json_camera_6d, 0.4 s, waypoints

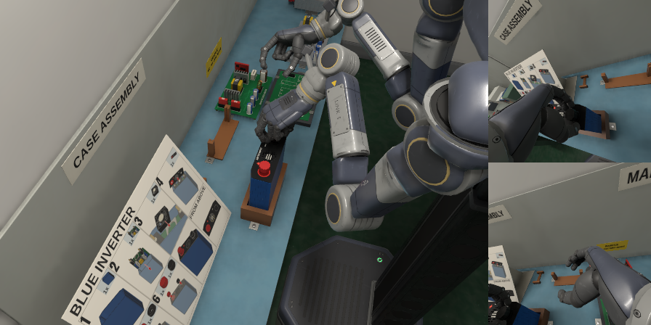R 83 -249 1081, -42 90 10, -85 -42 31, 50, tips 15 14 124, 24 79 125, 6 80 125, -10 40 66, -21 39 60. L 78 -70 1006, -2 62 79, 97 -19 18, 33, tips 15 -23 124, 23 -71 125, 6 -71 125, -10 -40 66, -22 -39 60. Base. Camera 950, 2 -62 -79
{"right": {"position": [0.083, -0.249, 1.081], "rotation": [-0.319, -0.044, -0.947, -0.852, -0.425, 0.307], "gripper": 0.050, "thumb": [0.015, 0.014, 0.124], "index": [0.024, 0.079, 0.125], "middle": [0.006, 0.080, 0.125], "ring": [-0.010, 0.040, 0.066], "little": [-0.021, 0.039, 0.060]}, "left": {"position": [0.078, -0.070, 1.006], "rotation": [-0.260, -0.762, 0.593, 0.965, -0.191, 0.178], "gripper": 0.033, "thumb": [0.015, -0.023, 0.124], "index": [0.023, -0.071, 0.125], "middle": [0.006, -0.071, 0.125], "ring": [-0.010, -0.040, 0.066], "little": [-0.022, -0.039, 0.060]}, "base": [0.000, 0.000, 0.000]}

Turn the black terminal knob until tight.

{"right": {"position": [0.082, -0.249, 1.082], "rotation": [-0.320, -0.043, -0.947, -0.852, -0.424, 0.307], "gripper": 0.050, "thumb": [0.015, 0.015, 0.124], "index": [0.024, 0.079, 0.125], "middle": [0.006, 0.080, 0.125], "ring": [-0.010, 0.040, 0.065], "little": [-0.021, 0.039, 0.060]}, "left": {"position": [0.077, -0.070, 1.008], "rotation": [-0.420, -0.717, 0.556, 0.907, -0.319, 0.274], "gripper": 0.033, "thumb": [0.016, -0.023, 0.124], "index": [0.024, -0.071, 0.125], "middle": [0.006, -0.070, 0.125], "ring": [-0.010, -0.041, 0.065], "little": [-0.021, -0.039, 0.060]}, "base": [0.000, 0.000, 0.000]}
